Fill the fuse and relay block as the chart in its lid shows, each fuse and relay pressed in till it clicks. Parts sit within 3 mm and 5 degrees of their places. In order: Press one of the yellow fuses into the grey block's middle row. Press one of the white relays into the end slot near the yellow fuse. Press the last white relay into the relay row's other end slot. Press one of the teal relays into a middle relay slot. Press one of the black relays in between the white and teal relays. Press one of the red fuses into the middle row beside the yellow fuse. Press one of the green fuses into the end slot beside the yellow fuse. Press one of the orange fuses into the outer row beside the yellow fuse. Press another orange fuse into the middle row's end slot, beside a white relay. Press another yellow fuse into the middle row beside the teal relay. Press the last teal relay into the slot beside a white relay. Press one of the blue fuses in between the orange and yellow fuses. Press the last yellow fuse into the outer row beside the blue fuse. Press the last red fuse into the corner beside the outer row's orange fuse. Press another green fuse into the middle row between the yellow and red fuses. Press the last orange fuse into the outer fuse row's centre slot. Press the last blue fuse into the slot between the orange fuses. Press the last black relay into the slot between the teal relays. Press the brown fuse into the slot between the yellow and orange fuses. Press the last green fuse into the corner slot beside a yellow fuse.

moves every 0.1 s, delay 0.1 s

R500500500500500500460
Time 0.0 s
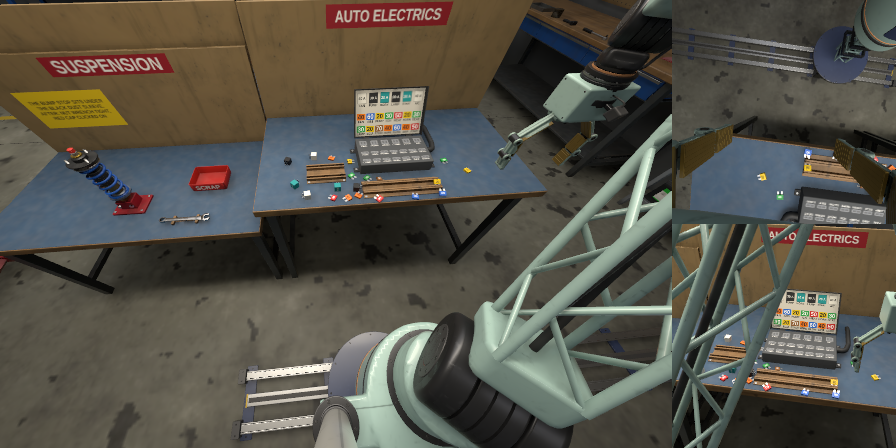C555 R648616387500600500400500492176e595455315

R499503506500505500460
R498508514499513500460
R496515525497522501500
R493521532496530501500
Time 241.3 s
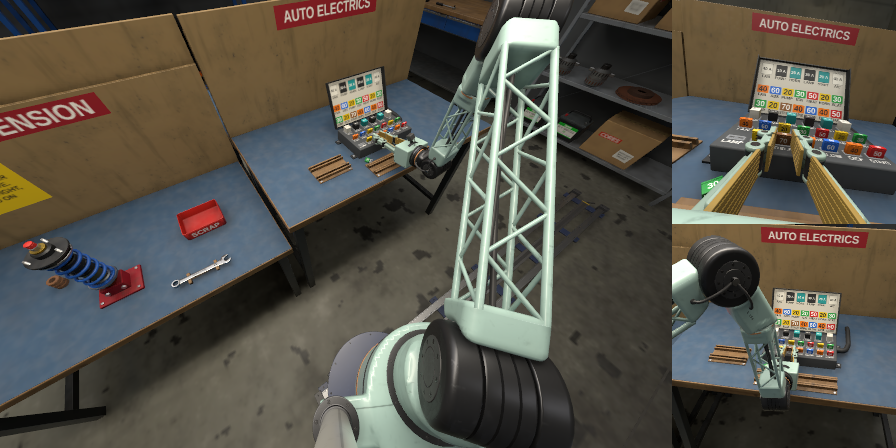C555 R554664496447517583584500554028e590535395

R500499500500500500505
hold
R500500500
hold
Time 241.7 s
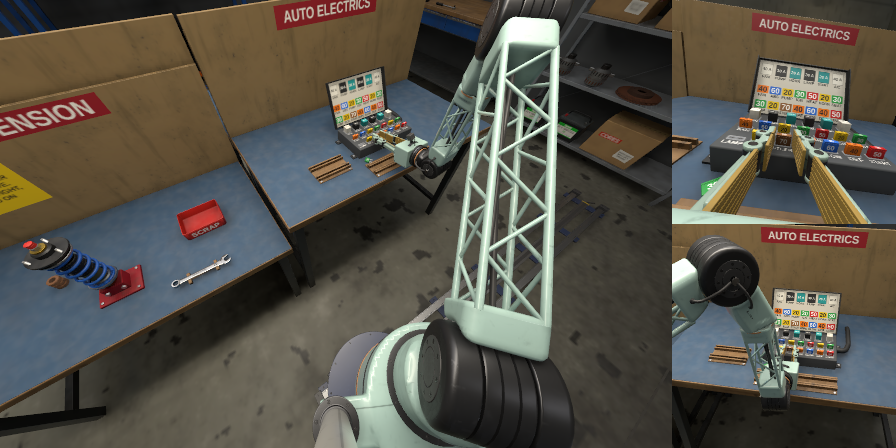C555 R554664496447518583584500554033e590535395

R503498495
R506494491
R505487489498497502500
R501481490494493505500
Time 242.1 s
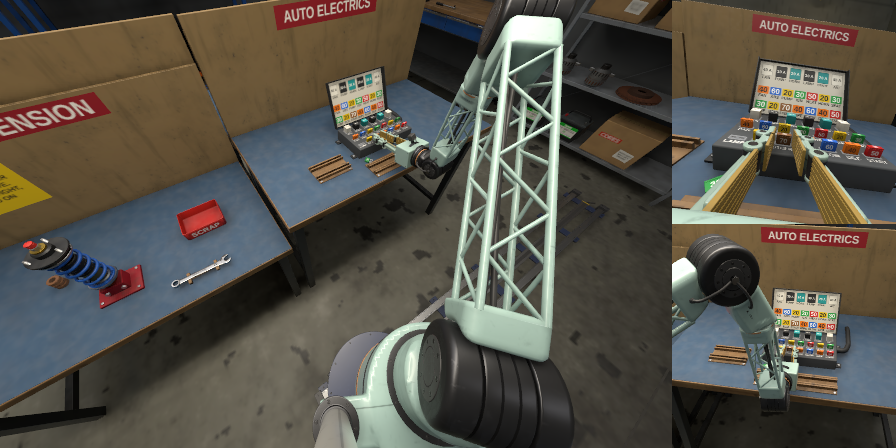C555 R555663494447517583584500554033e591534395

R497479490490488507500
R494481489486484507511
R493485489483482504500
R492487489482482501500
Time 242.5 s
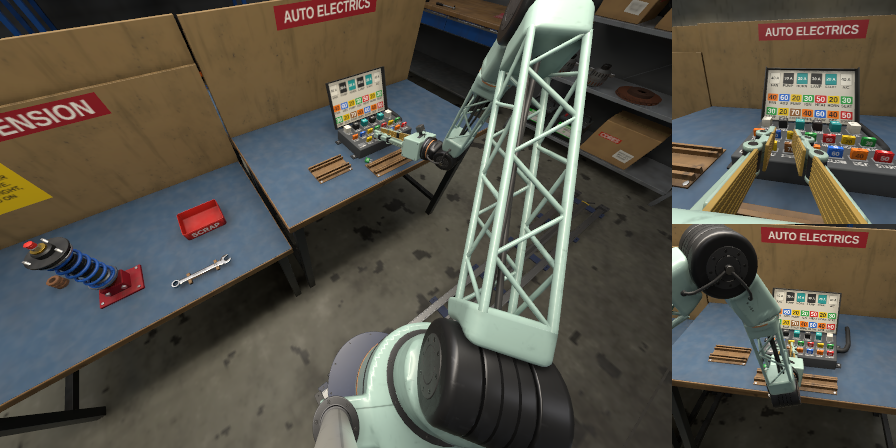C555 R554655489434522572575514564033e596526389

R492491490481483496500
R492494490481485492500
R492494491481487489500
R492496492482489486500
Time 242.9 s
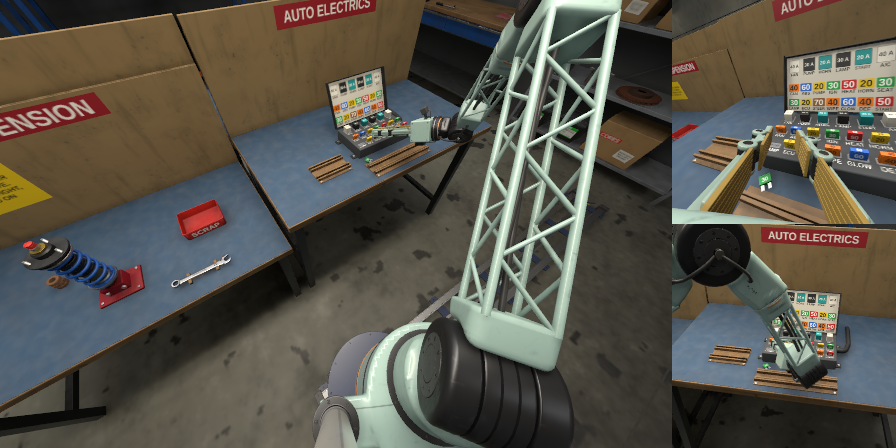C555 R550651485421540546559531574044e596518385

R492498492483491484500
R492499492484493482500
R491501493485495479500
R491502493487497478500
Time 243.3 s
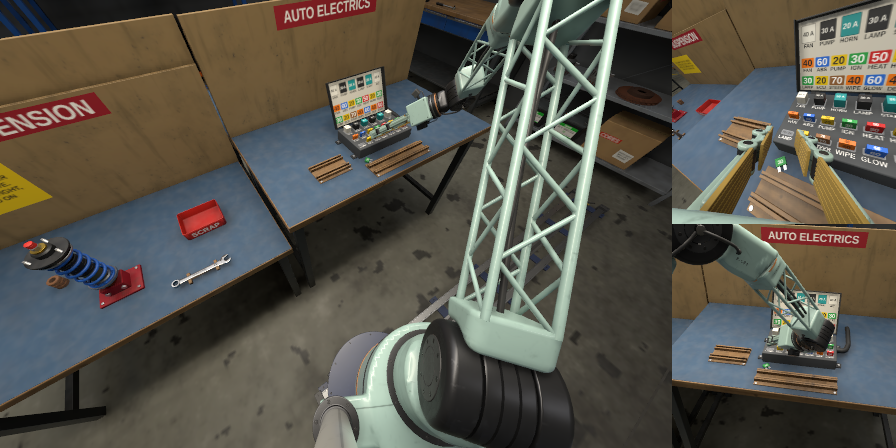C555 R547650481427565523557538573044e586510383

R491503493489499477500
R492505494490500476500
R491507493491500475500
R491510493493501475500
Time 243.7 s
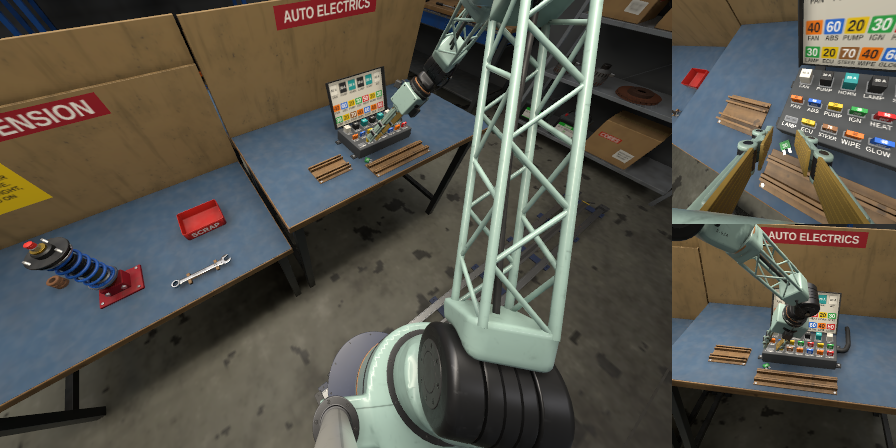C555 R544651478450586508566532568044e571503382

R490514493496502474500
R490520493497502474500
R490530493498502476500
R492538494499501479500
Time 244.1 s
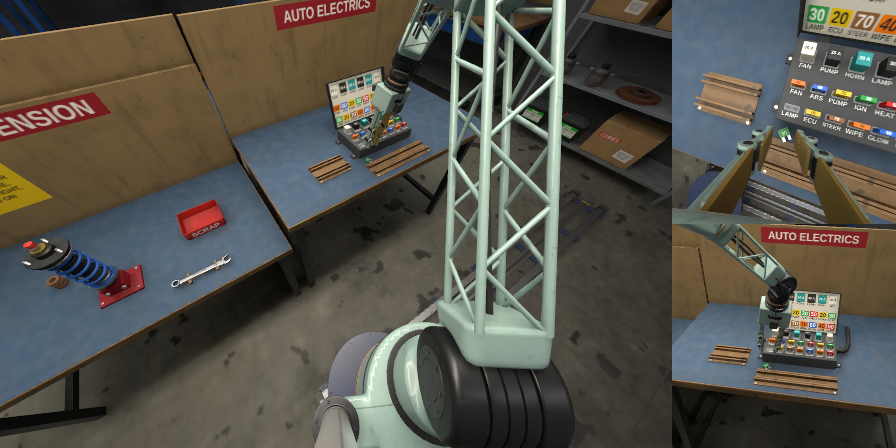C555 R541657476482598502575512565044e553500382

R494537496499500486500
R496530498499500493500
R499518498499500497500
hold
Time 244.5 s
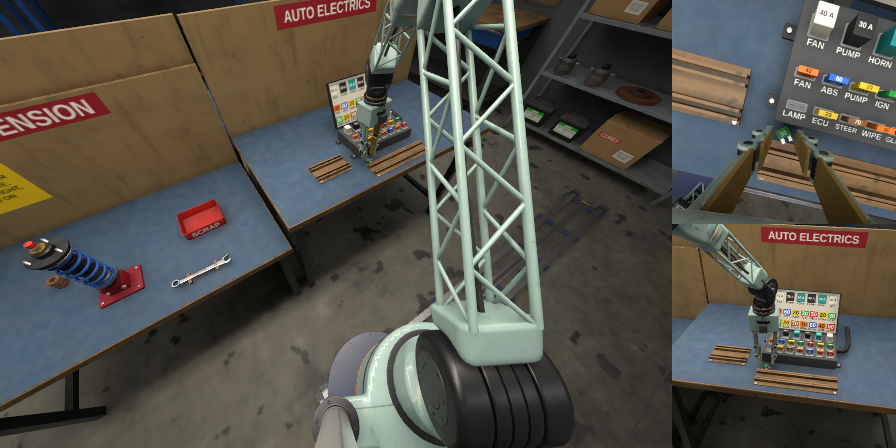C555 R539671474502600500577499564044e542508386

hold
hold
hold
hold
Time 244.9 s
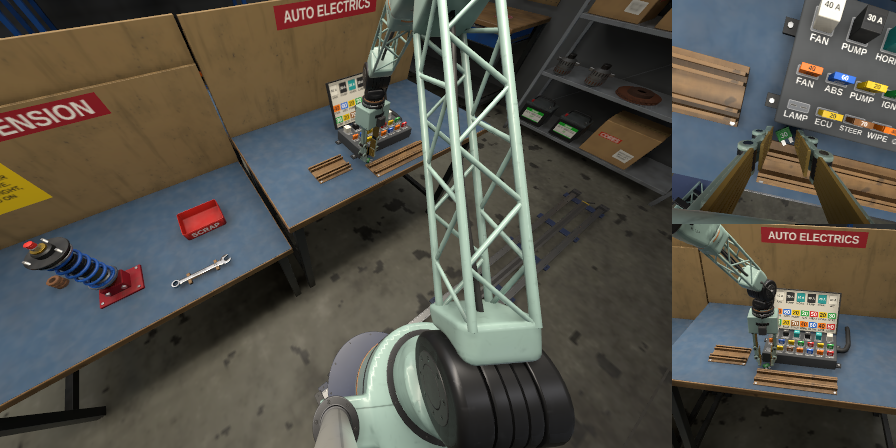C555 R538673474503600499577498564044e541508387

R500504500499501501500
R501507500497501502500
R501508500498501502500
R500505501
R500502500
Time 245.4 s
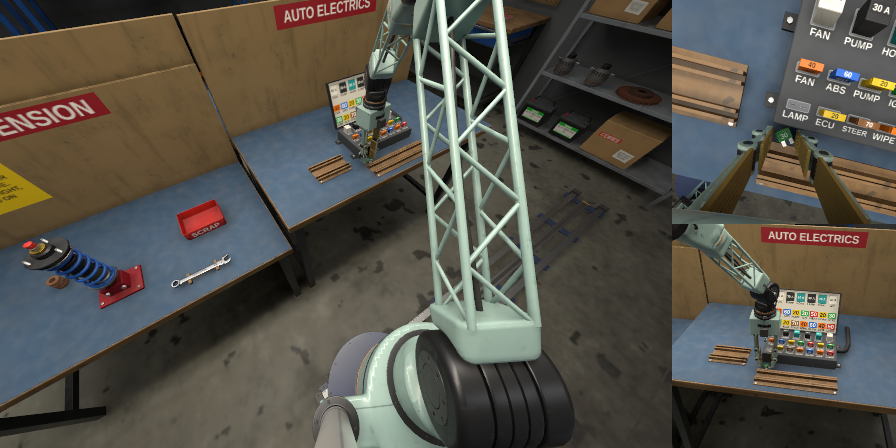C555 R539675473501600497578501563044e542511388

hold
hold
R500499500500500500469
R500500500
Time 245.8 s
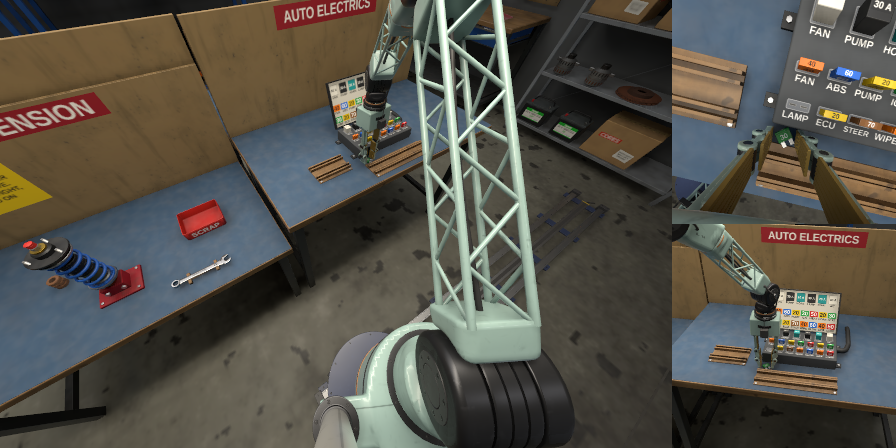C555 R539676474501600497578501563044e542511389

hold
hold
hold
hold
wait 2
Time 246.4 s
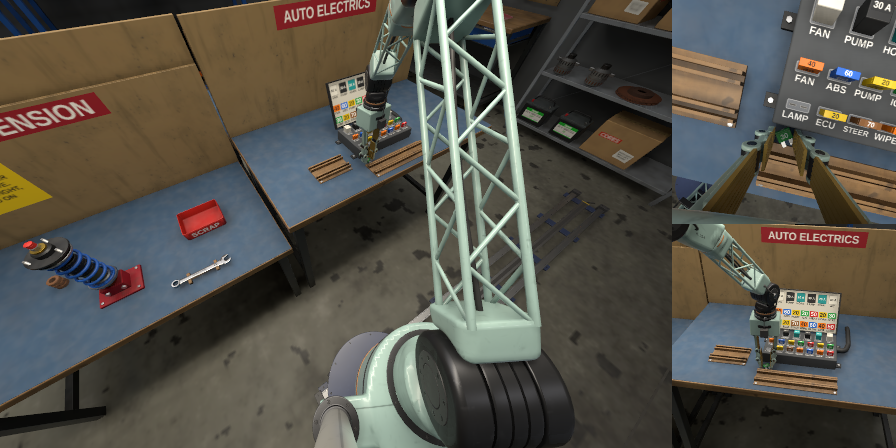C555 R539675474501600497578501563035e542511389

hold
hold
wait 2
R500497500
R499492500
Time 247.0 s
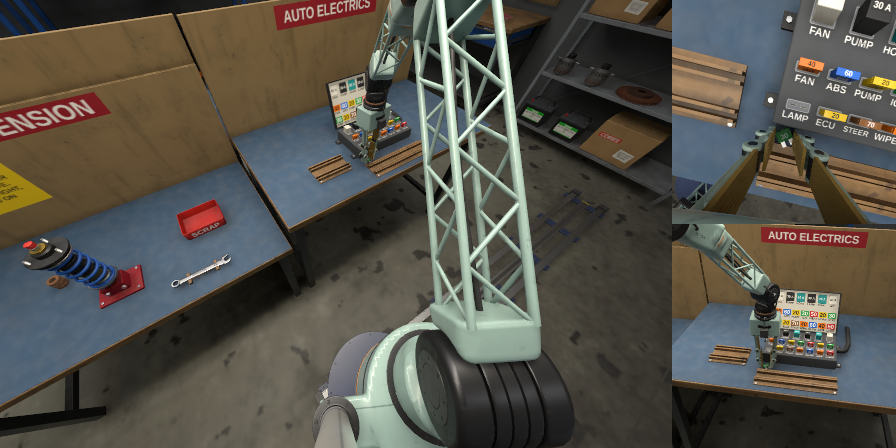C555 R539676474501600497578501563034e542511389

R499483499501499500500
R498476496502498500500
R493469486503495501500
R487469475504492501500
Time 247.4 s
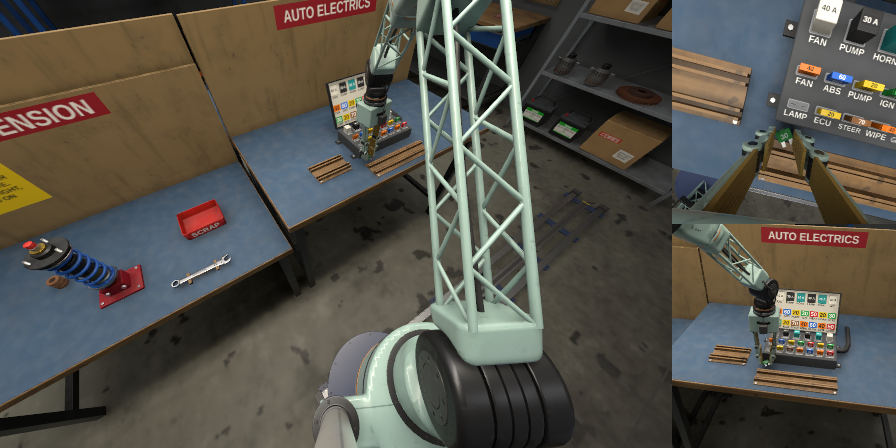C555 R538669473501600499577500564034e542506386

R482483463503488500500
R480503458501486500500
R483523465498488500500
R489530476497491500500
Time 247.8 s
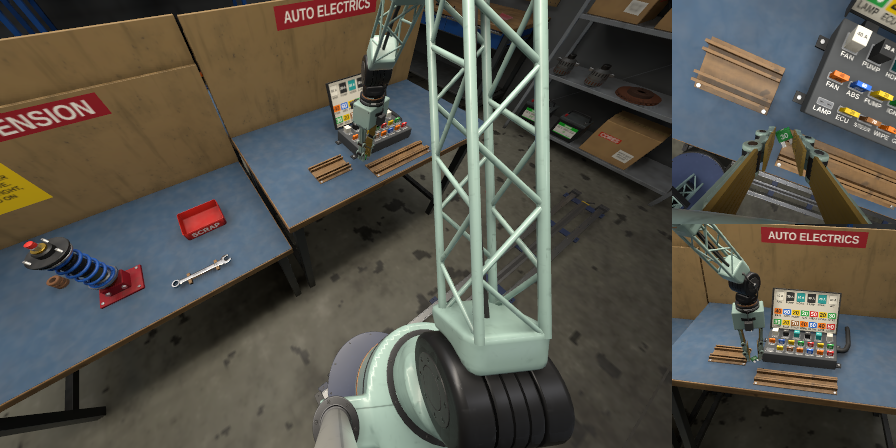C555 R531662459500600506566495575034e538492374

R494529488
R498523494497498501500
R499513499
R500508501499500500500
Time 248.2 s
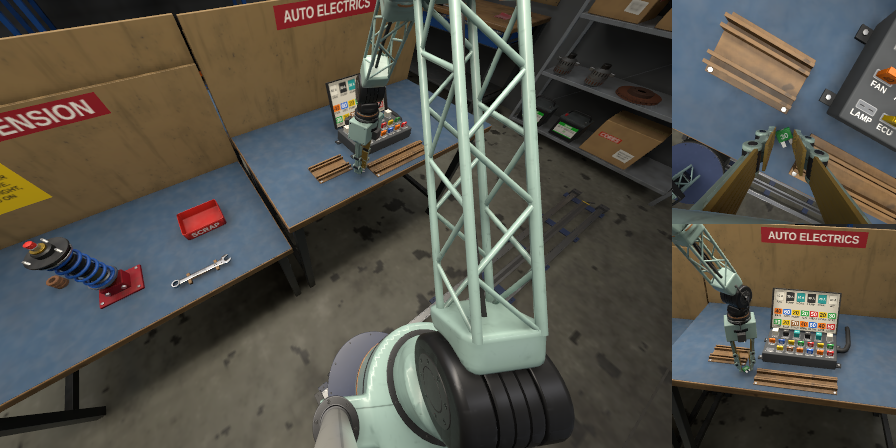C555 R528673452500600502559498581034e536496378

R500503500
hold
hold
R500500500500500500510
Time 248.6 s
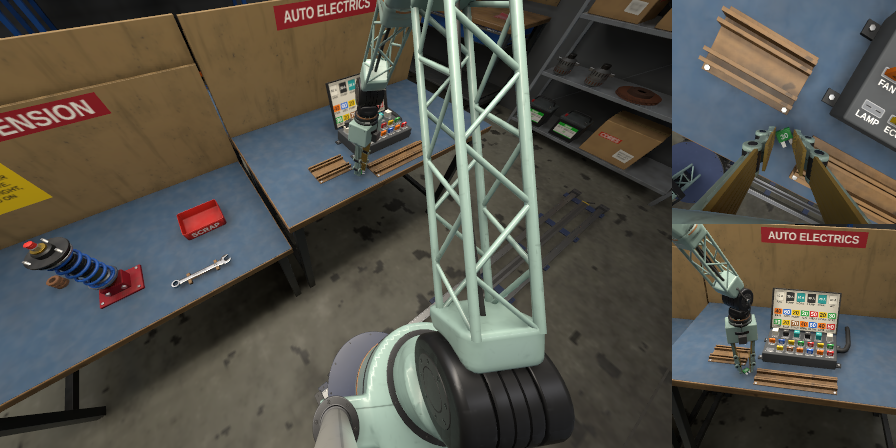C555 R528676452500600501559499581034e535498379

hold
hold
hold
hold
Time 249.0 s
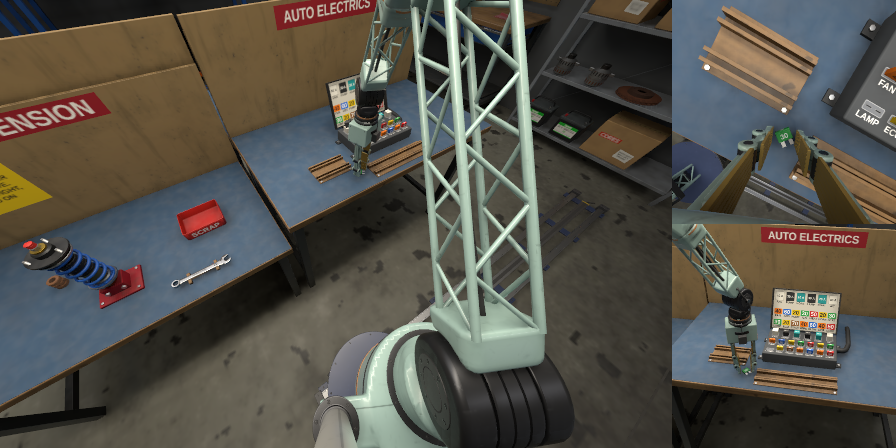C555 R528676452500600501559499581044e535498379

hold
R500498500
R500494500
R499492500500496499500
R498494500499488497500
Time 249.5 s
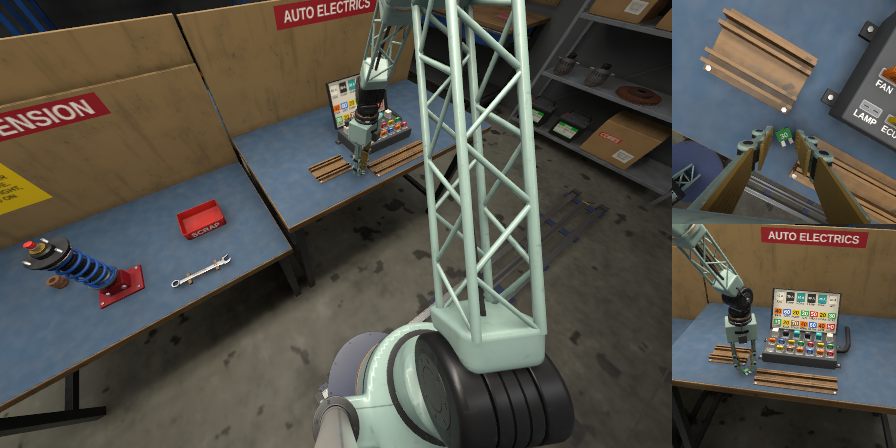C555 R528674452500600502559499581044e535497379

R496498501498479494500
R494498501496472491500
R494497502496472491494
R495498502496477492500
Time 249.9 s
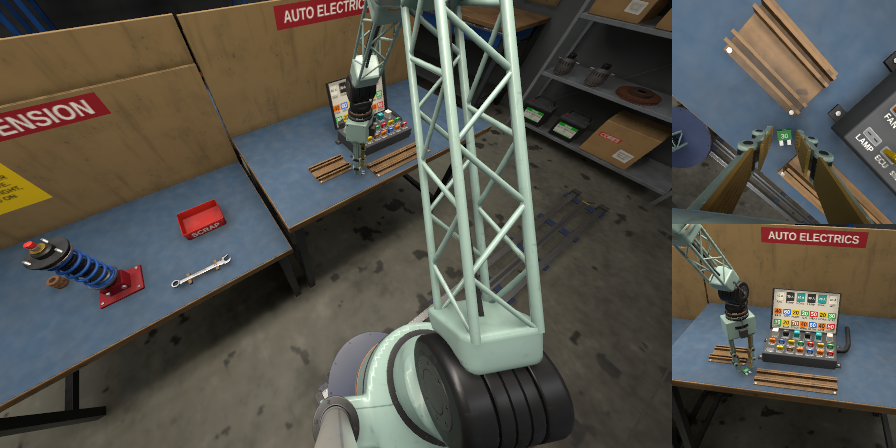C555 R526672453509600499529498596044e531497378

R498499501497485495500
R499500500
hold
hold
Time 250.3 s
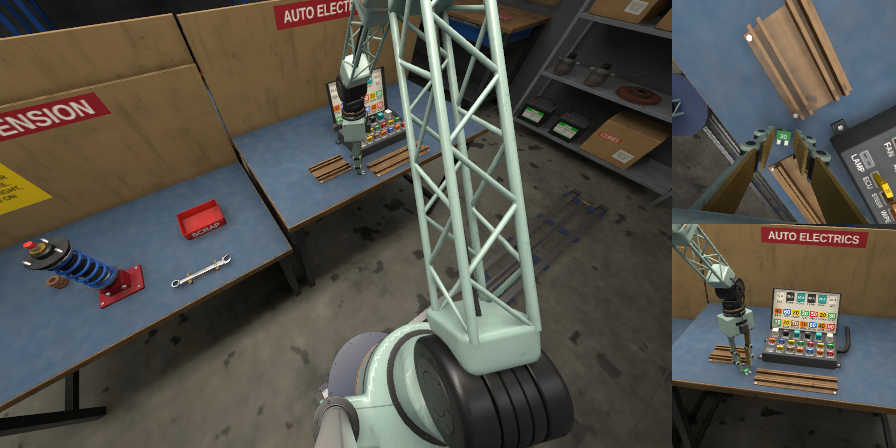C555 R525672453515599498511501599038e526499379

hold
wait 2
R500505500
R500509500
R500511500
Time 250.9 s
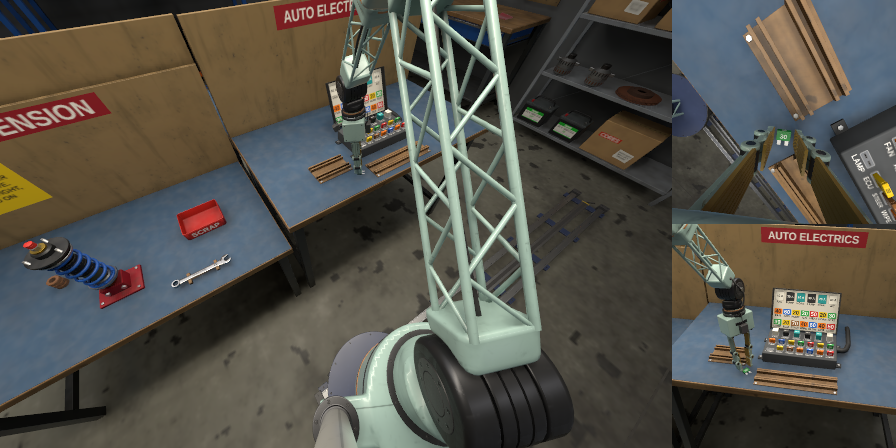C555 R525673453515599498511500599038e526500379

R500508500
R499504500
hold
hold
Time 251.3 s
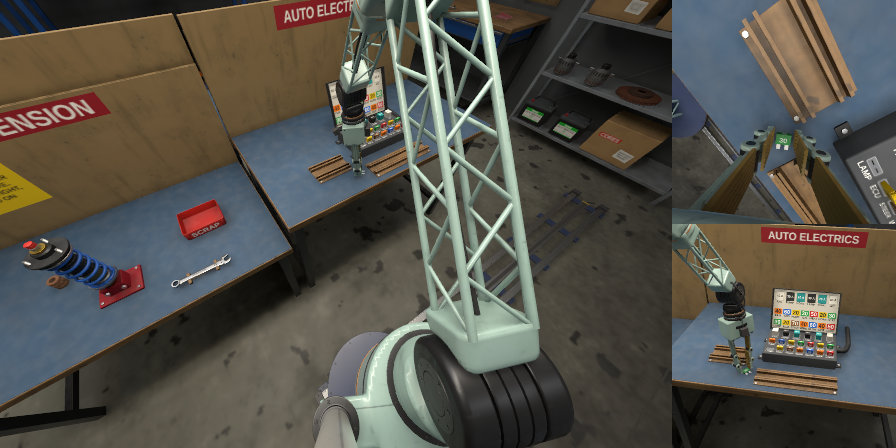C555 R525676453515599498511501599038e526502381

R501500500500500500480
hold
R500500500
hold
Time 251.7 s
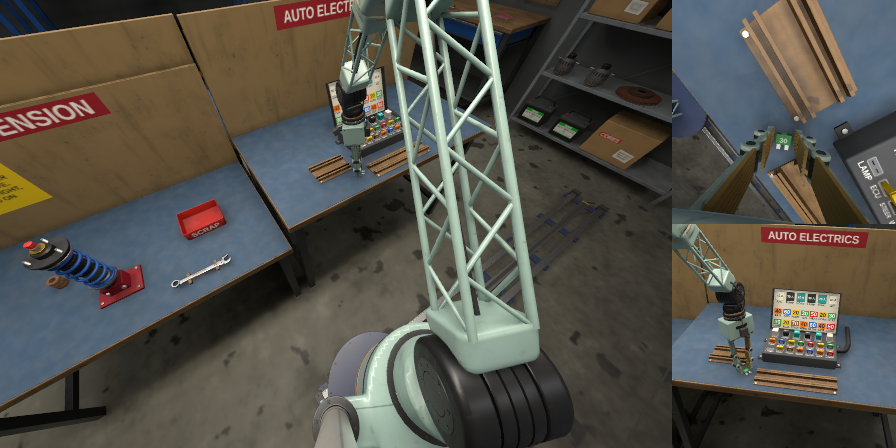C555 R525676453515599498511501599038e526502381

hold
hold
hold
hold
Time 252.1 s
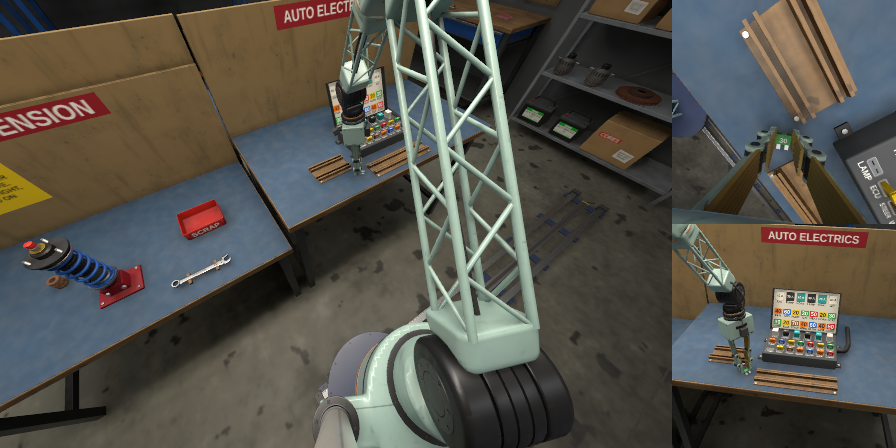C555 R525676453515599498511500599028e526502381

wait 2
R500497500
R500492500
R501486502500502504500
R502483505498504508500
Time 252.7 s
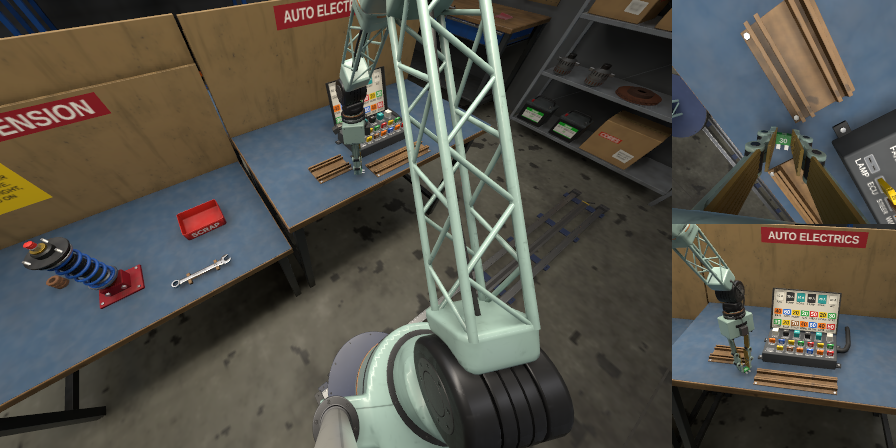C555 R525674453515599498512500599028e526501380

R503483508496507514500
R503484511495509519500
R504485513496510523500
R504486514497509526500
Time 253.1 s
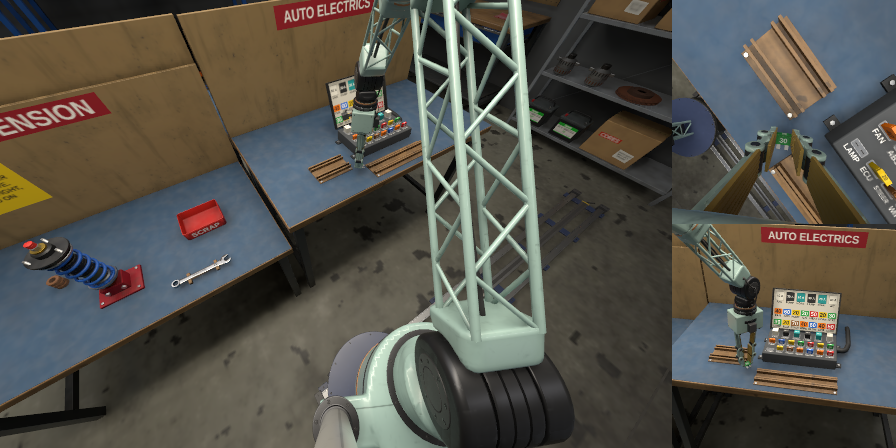C555 R526667456495600493521508597028e535498380

R503489513498509526500
R503490513500509526500
R503491513502509526500
R504491513503509526500
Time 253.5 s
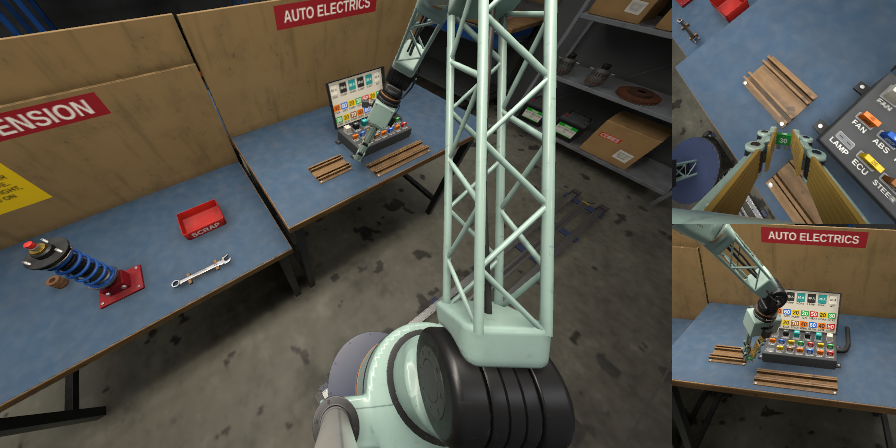C555 R527662461461592493529519594028e554501382

R504491512504509526500
R503492512505510525500
R504493512507511525500
R504494512508512524500
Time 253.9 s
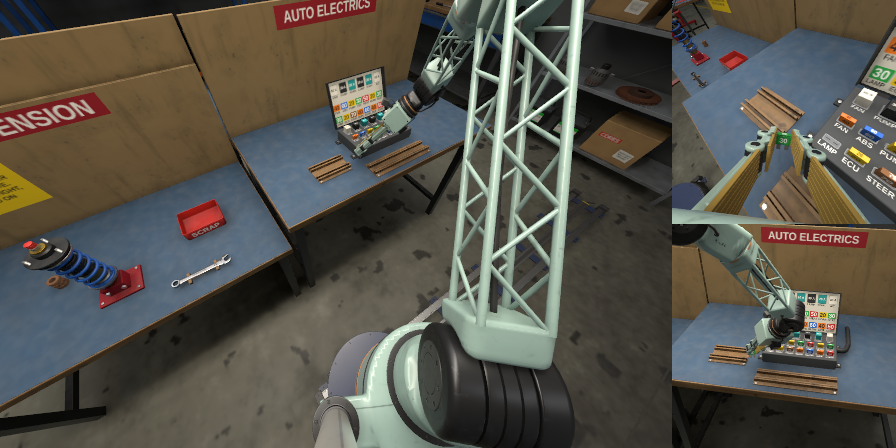C555 R528658466433574505533524591028e570507384

R504494512509513522500
R504494513510514520500
R504494513511515518500
R505496513511517517500
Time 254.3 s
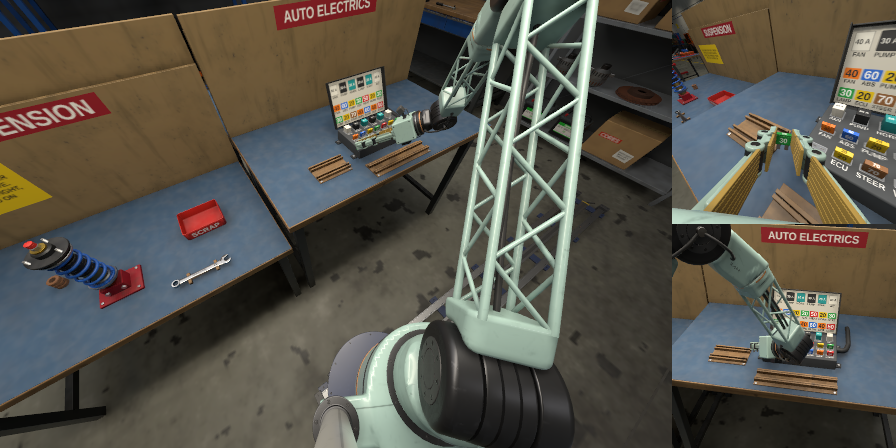C555 R530655472418550528543523587028e582513386

R505497513512518514500
R505497513513519511500
R505499514513520507500
R505501514513521503500
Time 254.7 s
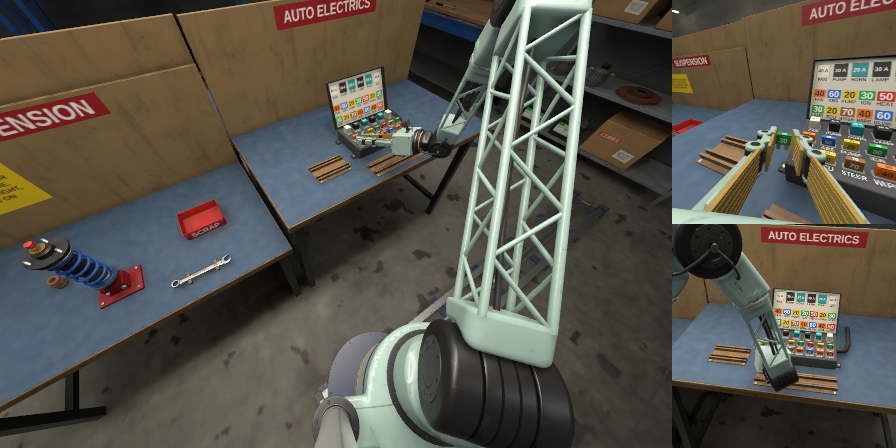C555 R531654477422528555561517577028e587519388

R505504513513521499500
R505508512512520497500
R504513509508515496500
R503516506505511496500
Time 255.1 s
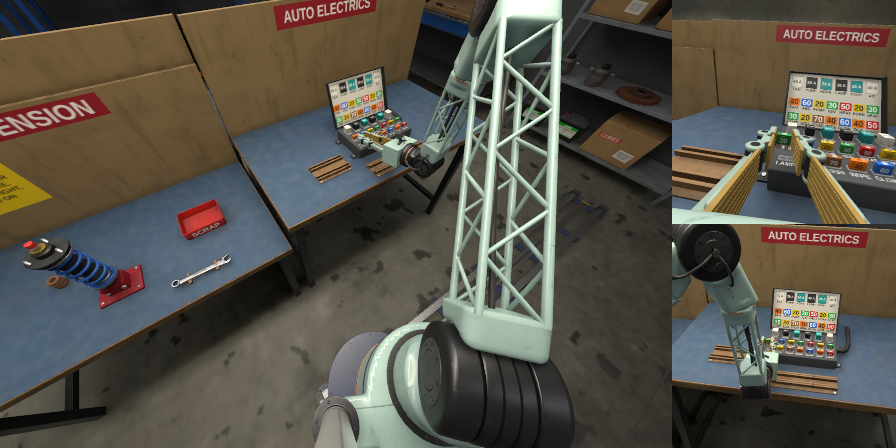C555 R533656482440518578580504560028e580524393

R502511503
R500505501
hold
R500500500500500499500
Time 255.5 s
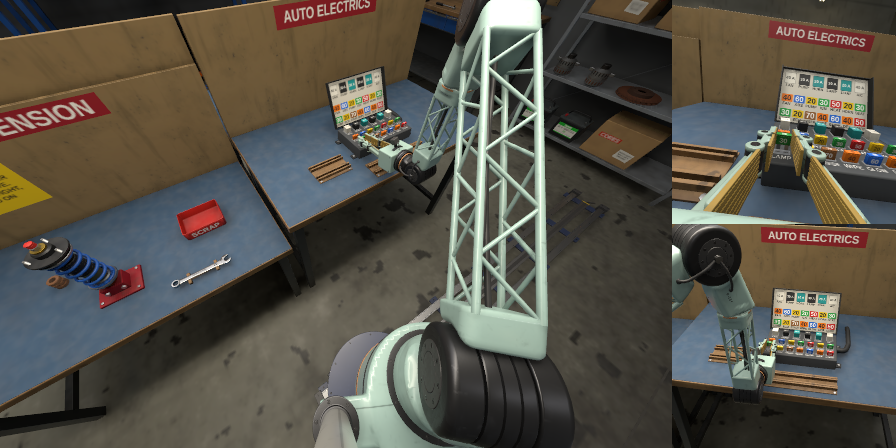C555 R534659483447517583584500554028e576528396

hold
hold
R500502500
R500504500
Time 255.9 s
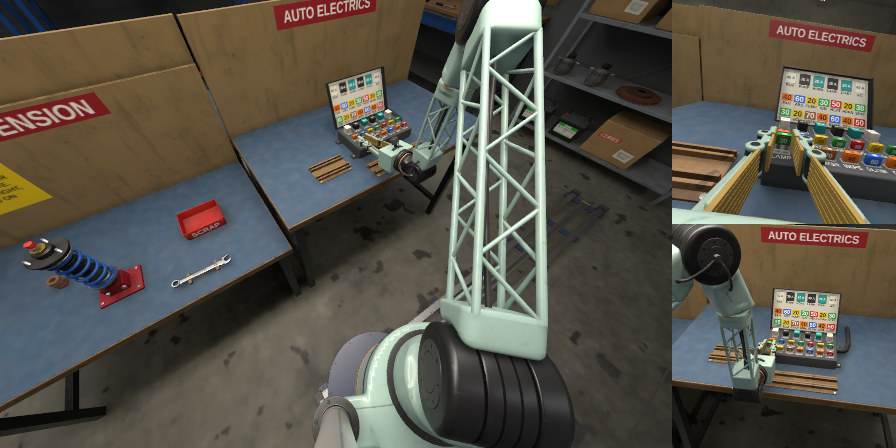C555 R534660483447517583584499554028e576528396

R500504500
R501504500
R501505500
R500506500
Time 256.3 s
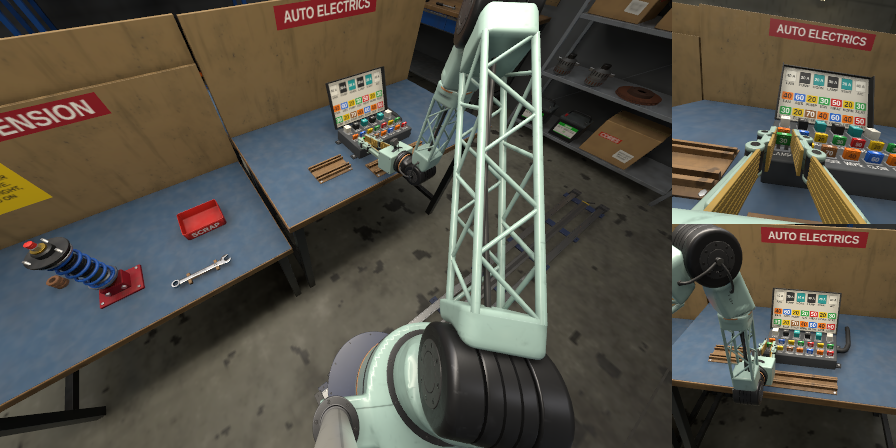C555 R534661483447517583584499554028e576529396

hold
R500503500
hold
hold
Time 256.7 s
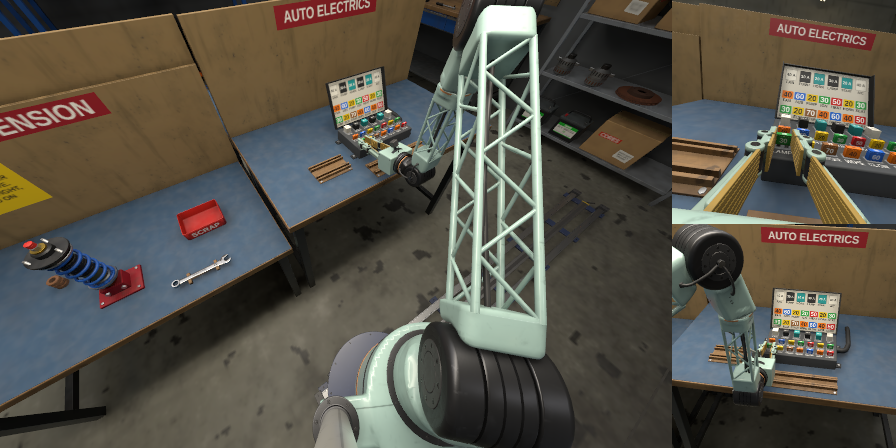C555 R534662483447517583584499554028e576531397

R500505500
R500508500499500500500
R500512500498500499500
R500514501
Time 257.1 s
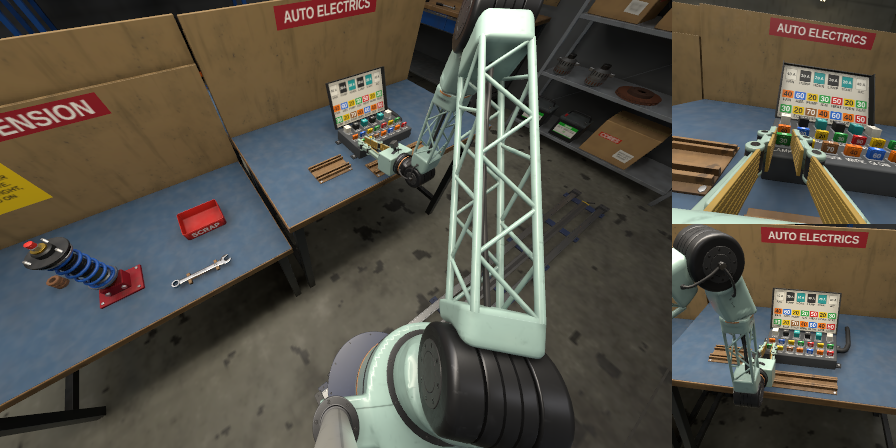C555 R534663483446517583584500554028e576532397

R500512500497501498500
R500511501497500498500
R499505500498500498500
R500500500499500499500
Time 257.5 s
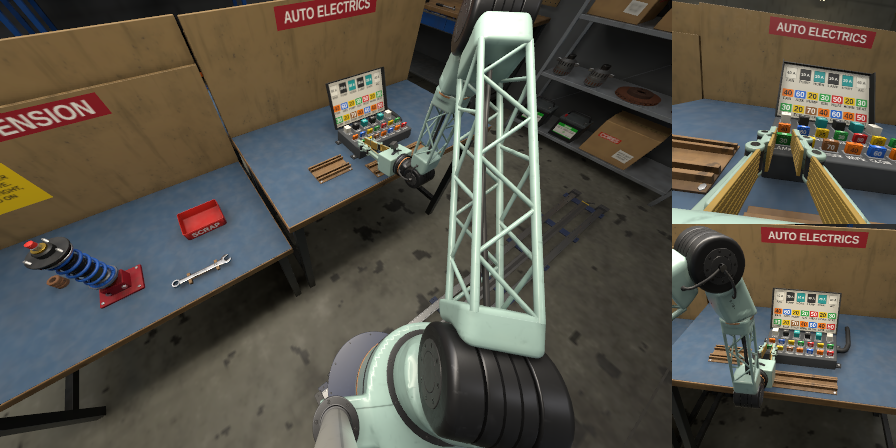C555 R534664484446517583584500554028e577533398

R500499500
R500499500500500500500
hold
hold
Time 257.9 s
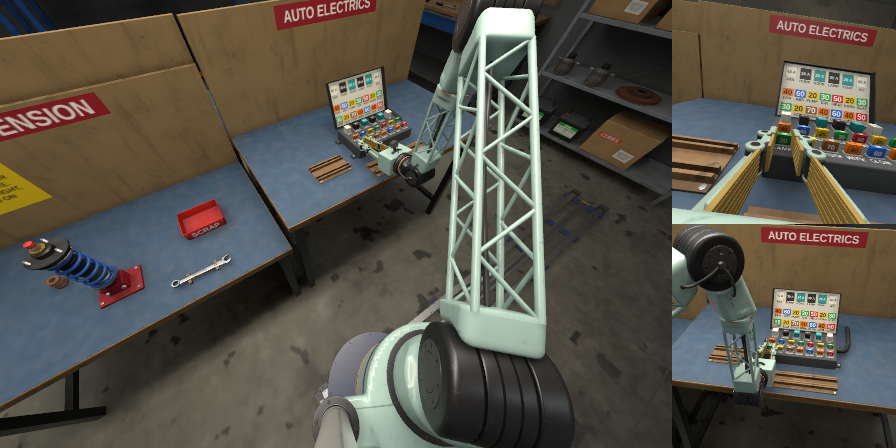C555 R534664483447518583584500554028e576532397

R500499500500500500510
R500499500500500500505
hold
hold
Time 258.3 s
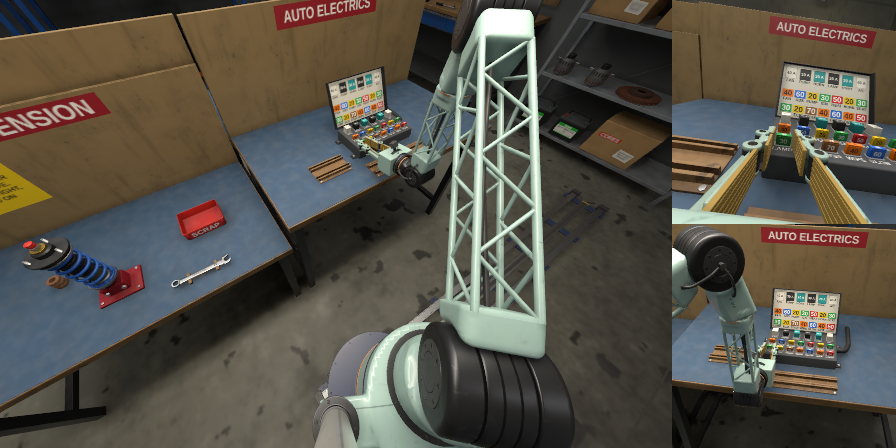C555 R534664483447517583584500554038e576532397

hold
hold
R501500499
R503498495
R506493491
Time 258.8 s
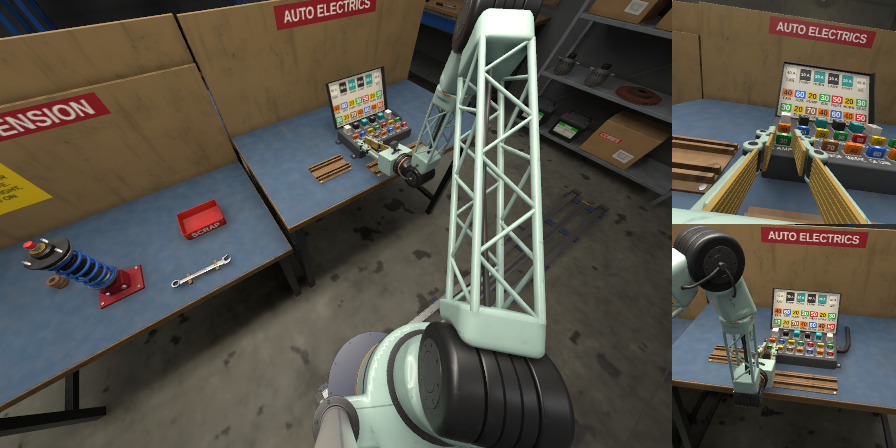C555 R534664483447517583584500554033e577532397

R506482491
R505471492500500500527
R505466491
R507469488
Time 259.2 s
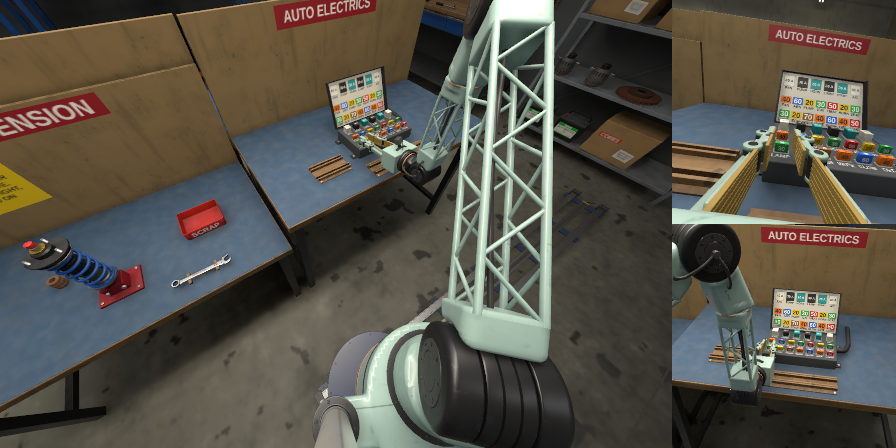C555 R537655479447517583584500554034e578525394

R510474485
R513478482
R515485478
R514491478
